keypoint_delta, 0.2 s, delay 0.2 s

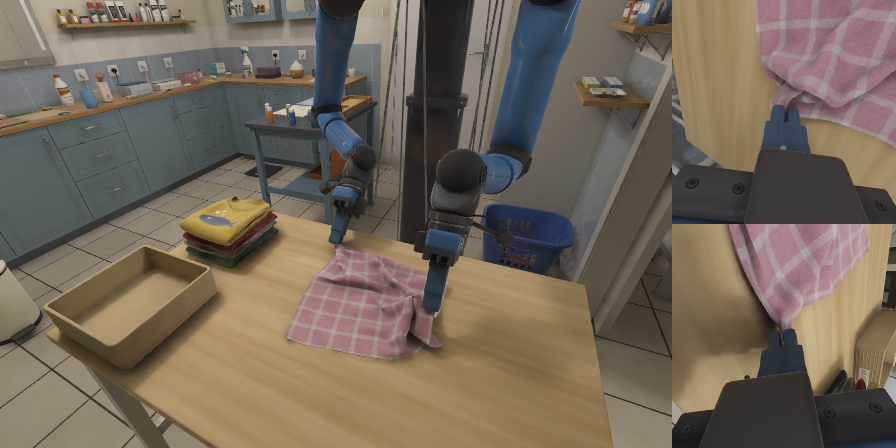R -22 458 665, -34 67 -66, -31 -74 -59, 3. L 143 412 399, -23 86 -45, 40 50 77, 3. Base. Camera 1284, -3 53 85, 100 5 0

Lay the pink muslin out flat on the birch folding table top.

R500500500501504502498497497 L466517496525517548519523537 B500500500
